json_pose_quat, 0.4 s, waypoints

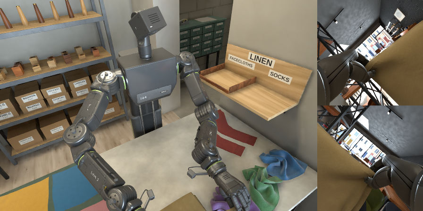R 772 -239 301, 63 21 -75, 73 19 66, 4, tips 14 33 103, 19 51 106, 4 50 105, -11 45 102, -23 45 92. L 753 -6 301, 66 1 -75, -75 -1 -66, 4, tips 15 -37 102, 17 -53 106, 3 -53 106, -10 -46 102, -23 -48 92. Base. Camera 923 -289 907, -76 29 -58, 41 91 -8
{"right": {"position": [0.772, -0.239, 0.301], "rotation": [0.200, 0.564, 0.746, 0.292], "gripper": 0.004, "thumb": [0.014, 0.033, 0.103], "index": [0.019, 0.051, 0.106], "middle": [0.004, 0.050, 0.105], "ring": [-0.011, 0.045, 0.102], "little": [-0.023, 0.045, 0.092]}, "left": {"position": [0.753, -0.006, 0.301], "rotation": [0.253, -0.666, 0.657, -0.248], "gripper": 0.004, "thumb": [0.015, -0.037, 0.102], "index": [0.017, -0.053, 0.106], "middle": [0.003, -0.053, 0.106], "ring": [-0.010, -0.046, 0.102], "little": [-0.023, -0.048, 0.092]}, "base": [0.000, 0.000, 0.000]}

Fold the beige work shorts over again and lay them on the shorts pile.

{"right": {"position": [0.780, -0.240, 0.302], "rotation": [0.206, 0.566, 0.743, 0.293], "gripper": 0.000, "thumb": [0.015, 0.049, 0.097], "index": [0.017, 0.037, 0.101], "middle": [0.004, 0.046, 0.103], "ring": [-0.011, 0.044, 0.102]}, "left": {"position": [0.761, -0.007, 0.301], "rotation": [0.255, -0.666, 0.655, -0.250], "gripper": 0.000, "thumb": [0.015, -0.049, 0.097], "index": [0.017, -0.041, 0.101], "middle": [0.003, -0.047, 0.103]}}
